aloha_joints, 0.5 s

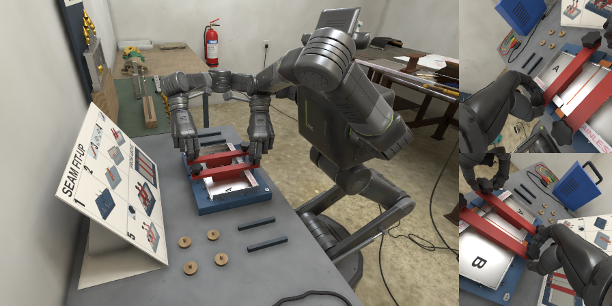R joints 104 27 -78 76 113 -76 -43, 567 -42 898, 0 0 -100, -3 100 0, 34, tips 15 21 124, 24 70 126, 6 71 125, -10 40 66, -21 39 59. L joints 145 1 -112 112 118 -96 165, 378 38 898, 0 0 -100, -31 -95 0, 32, tips 16 -24 124, 24 -69 125, 6 -71 125, -10 -41 65, -21 -39 59. Torso joints 149. Base. Camera 677 658 1353, -28 -79 -55, -95 32 2
[2.535, 0.025, -1.954, 1.949, 2.052, -1.683, 2.886, 0.33, 0.016, -0.024, 0.124, 0.024, -0.069, 0.125, 0.006, -0.071, 0.125, -0.010, -0.041, 0.065, -0.021, -0.039, 0.059, 1.816, 0.471, -1.353, 1.324, 1.972, -1.319, -0.752, 0.35, 0.015, 0.021, 0.124, 0.024, 0.070, 0.126, 0.006, 0.071, 0.125, -0.010, 0.040, 0.066, -0.021, 0.039, 0.059, 0.149, 0.000, 0.000, 0.000]

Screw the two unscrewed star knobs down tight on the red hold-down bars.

[2.508, 0.256, -1.856, 2.291, 1.558, -1.493, 2.283, 0.16, 0.016, -0.039, 0.120, 0.023, -0.060, 0.123, 0.006, -0.062, 0.123, -0.010, -0.041, 0.061, -0.021, -0.040, 0.054, 2.010, 0.587, -1.618, 1.732, 1.441, -1.042, 0.551, 0.15, 0.017, 0.045, 0.118, 0.022, 0.057, 0.123, 0.005, 0.059, 0.121, -0.010, 0.040, 0.061, -0.021, 0.040, 0.056, 0.149, 0.000, 0.000, 0.000]
